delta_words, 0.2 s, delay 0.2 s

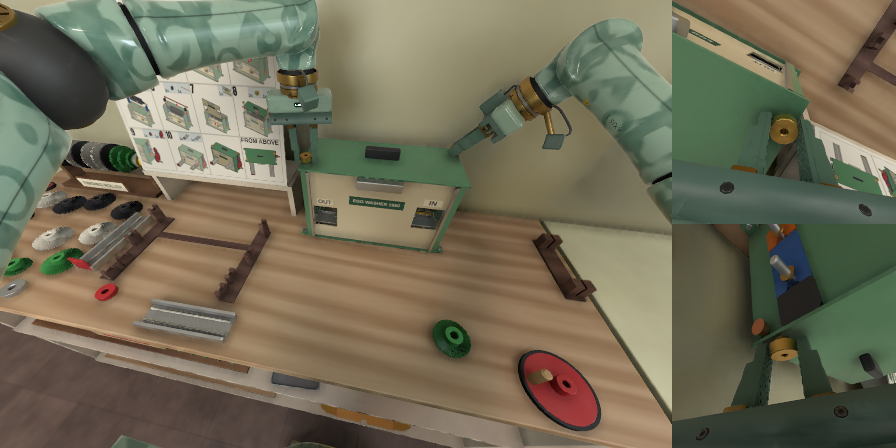R 269 231 471, -47 81 35, -60 -1 -80, 25. L -64 233 438, 0 100 -1, -100 0 -6, 25. Base. Head 11 45. Camera 454, 0 71 71, 100 0 0

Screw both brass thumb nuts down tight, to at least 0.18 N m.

R left 1 cw 47 close 11 L right 2 cw 47 close 9 B500500500
